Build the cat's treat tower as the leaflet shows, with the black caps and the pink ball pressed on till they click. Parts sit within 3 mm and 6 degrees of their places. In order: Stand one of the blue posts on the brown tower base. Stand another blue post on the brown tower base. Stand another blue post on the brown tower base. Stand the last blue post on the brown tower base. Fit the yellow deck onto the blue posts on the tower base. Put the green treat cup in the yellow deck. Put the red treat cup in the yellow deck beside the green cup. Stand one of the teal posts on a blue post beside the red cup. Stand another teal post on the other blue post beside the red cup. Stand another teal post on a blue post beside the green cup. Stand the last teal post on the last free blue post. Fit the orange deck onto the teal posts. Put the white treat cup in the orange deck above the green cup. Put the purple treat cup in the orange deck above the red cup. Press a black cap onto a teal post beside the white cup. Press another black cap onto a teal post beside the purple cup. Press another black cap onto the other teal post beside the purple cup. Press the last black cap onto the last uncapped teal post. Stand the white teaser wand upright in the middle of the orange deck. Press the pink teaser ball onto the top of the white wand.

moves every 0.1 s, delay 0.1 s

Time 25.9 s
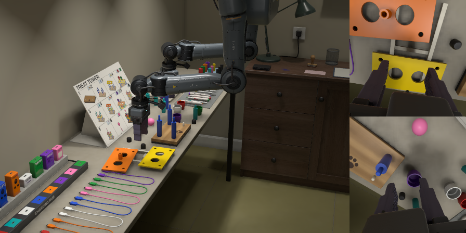C522 R493692801500600500450500586036e583638813 L468704705500600500531500595054e558638698

R496509553501495500500 L530522494
R496508554500494500500 L518514496
R496508553500494500500 L507506499
R496509553501494500500
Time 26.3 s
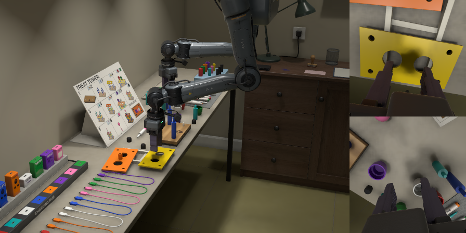C522 R492695825500600499442501582040e581638815 L482714703500600500530500595045e569636699

R496509553501495500500 L499499500
R496507548501496500500
R497505537500496500500
R498503522500497500500
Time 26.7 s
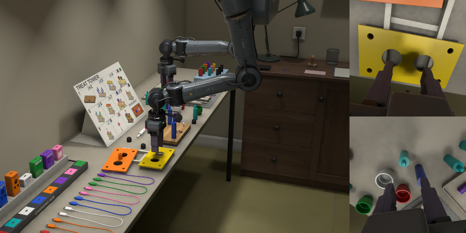C522 R490699847500600500436500577040e575637820 L482715703500600500530500595045e570636699

R499502509
hold
hold
hold
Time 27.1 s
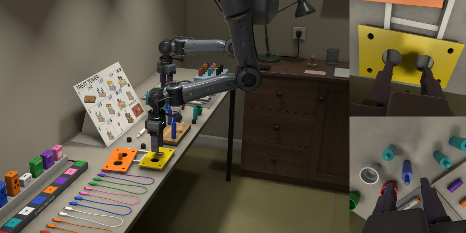C522 R489700853500600500434500575040e573636822 L482715703500600500530500595045e569636699

R500509499
R500520499 L500502500
R500527500 L500511500
R500529500501500501500e499500504 L500520501
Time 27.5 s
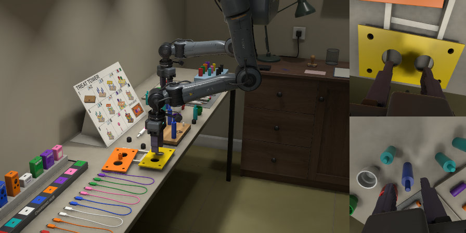C522 R489706853500600500434500575040e573636823 L482715703500600500530500595045e569636699

R500525500 L500522501
R501519499 L501519500
R500510500 L500511500
hold
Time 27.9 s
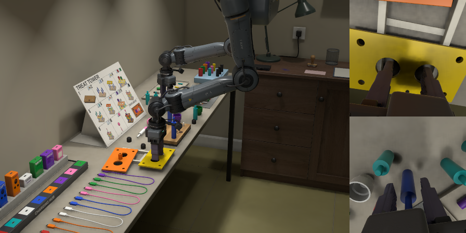C522 R489716853500600501434499575040e572636825 L482724703500600500530500595045e567636700

hold
R500500500500500500478 L501500500499500500471
hold
L500500500
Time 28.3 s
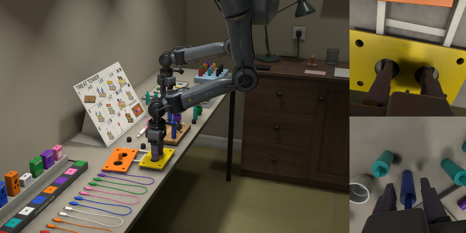C522 R489716853500600501434499575040e572636825 L482725703500600499530501595045e566636699

hold
hold
L500500500
hold
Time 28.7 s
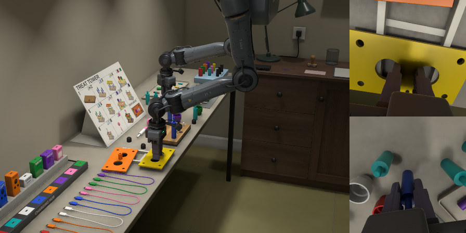C522 R489716853500600501434499575021e572636825 L482724703500600499530501595022e566636699

R500500500500500500496
R500498500 L500498500501500500493
R500486500 L500487500501500500504
R500472499 L500475500
R501460497 L500471499
R502455491 L500475499
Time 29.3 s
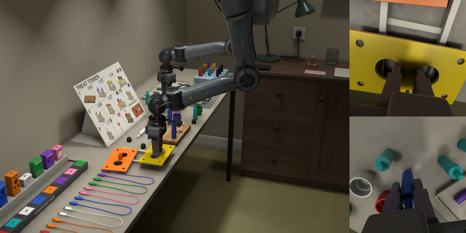C522 R489710853499600501434499575021e573636824 L482719703500600500530500595022e568636699

R507468475 L499485500
R511486459
R515499450
R515504449
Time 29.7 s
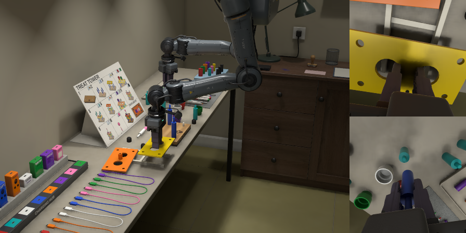C522 R492696843499600501434499575021e580638818 L482712703500600500530500595022e570636698

R514506449499500500500
R513506449
R514506450
R514506450
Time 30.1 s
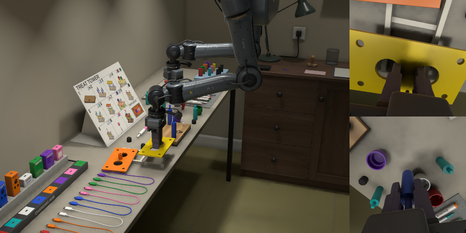C522 R499698820499600501434499575021e589638815 L482712703500600500530500595022e570636698

R514506450
R514506450
R514505450
R513505452
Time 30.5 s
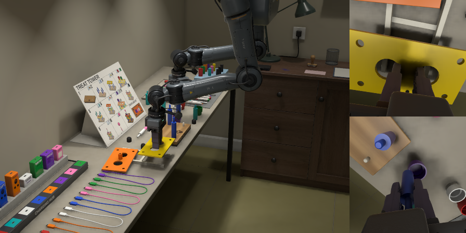C522 R505701798499600501434499575021e594638817 L482712703500600500530500595022e570636698

R511504461
R508503472
R504501485
hold
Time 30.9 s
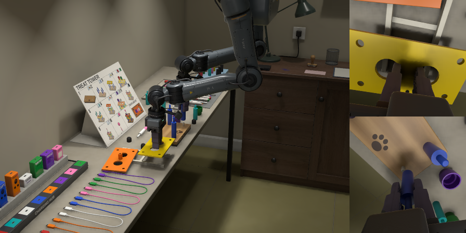C522 R510703780500600501434499575021e593638818 L482712703500600500530500595022e570636698

hold
hold
R499504500499500499500
R499508500
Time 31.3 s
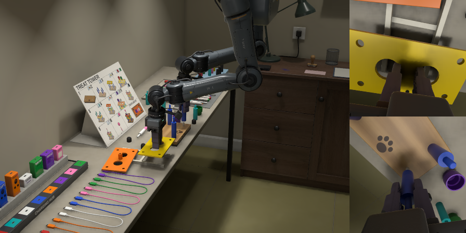C522 R511703779500600500434499575021e592638817 L482712703500600500530500595022e570636698

R499509500
R500509501
R500511500
R500512500
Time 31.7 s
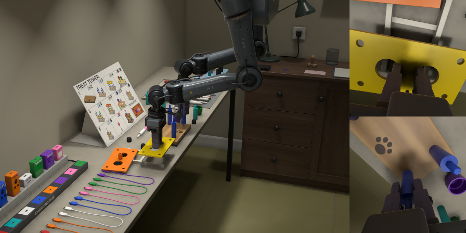C522 R510707779501600500434501575021e592638816 L482712703500600500530500595022e570636698

R500508500
hold
hold
R500501500500500500515
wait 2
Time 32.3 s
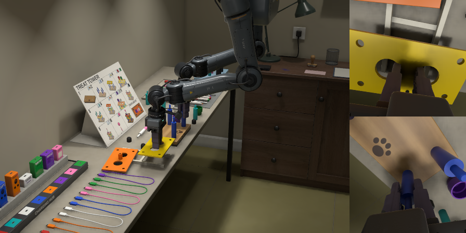C522 R510710779501600500434501575021e591638816 L482712703500600500530500595022e570636698

hold
hold
hold
R500493500 L501493502
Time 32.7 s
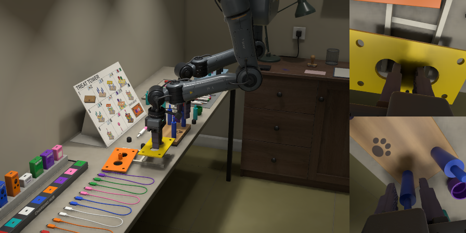C522 R510710779500600500434501575036e591638816 L482712703500600500530500595022e570636698

R500480500 L502482505
R501467502 L504474513
R502458506 L507469524
R506464518500502500522 L509469533
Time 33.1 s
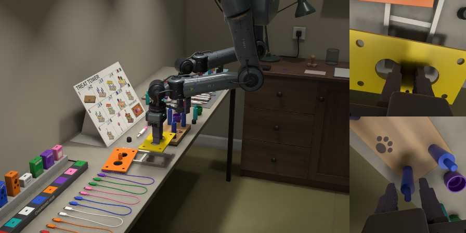C522 R510702780500600500434501575036e593638816 L483705706500600500530500595022e572635696

R512480532500505500500 L511473538500501500500
R517497542500506500500 L512479542
R518511545501506500500 L513485544
R517517544501506500500 L513491545501501499500
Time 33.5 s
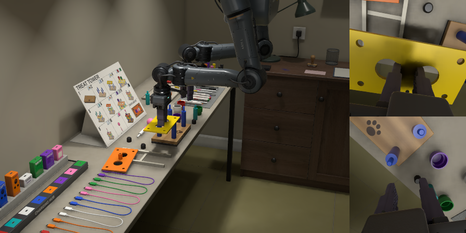C522 R515692792500600499439501579040e602637818 L488693722499600499531501595022e571634686

R516518544500506500500 L512496546
R516518544500506500500 L513499546500501500500
R516518544501507500500 L513499546
R516518543501507500500 L510503538
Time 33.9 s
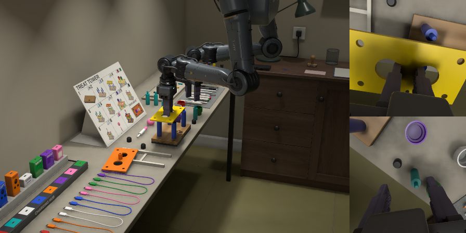C522 R522700812500600499446501584058e612635815 L494691742500600499532501595022e561636683

R516518544501506500500 L506510525
R514519535500505500500 L503511512
R508520520500503500500 L501506504
R503516509501502500500
